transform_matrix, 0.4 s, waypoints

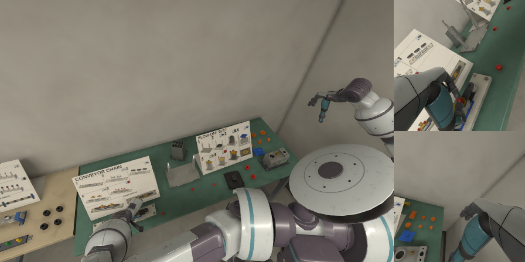R 667 -276 1341, 0 0 -100, 100 0 0, 119, tips 21 -14 152, 30 130 154, 6 130 155. L 190 744 894, 4 21 -98, -99 10 -1, 3, tips 25 -41 133, 27 -72 135, 9 -56 79. Base. Camera -167 371 2012, 68 3 -73, 6 -100 1
right matrix: 0.000 1.000 0.000 0.667 1.000 0.000 0.001 -0.276 0.001 0.000 -1.000 1.341; gripper: 0.119; thumb: 0.021 -0.014 0.152; index: 0.030 0.130 0.154; middle: 0.006 0.130 0.155
left matrix: -0.099 -0.994 0.036 0.190 -0.971 0.104 0.215 0.744 -0.217 -0.014 -0.976 0.894; gripper: 0.003; thumb: 0.025 -0.041 0.133; index: 0.027 -0.072 0.135; middle: 0.009 -0.056 0.079
base: 0.000 0.000 0.000

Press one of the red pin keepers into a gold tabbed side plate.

right matrix: 0.000 1.000 0.000 0.667 1.000 0.000 0.001 -0.276 0.001 0.000 -1.000 1.340
left matrix: -0.099 -0.994 0.035 0.190 -0.971 0.104 0.215 0.745 -0.218 -0.013 -0.976 0.889; gripper: 0.000; thumb: 0.026 -0.052 0.128; index: 0.029 -0.062 0.129
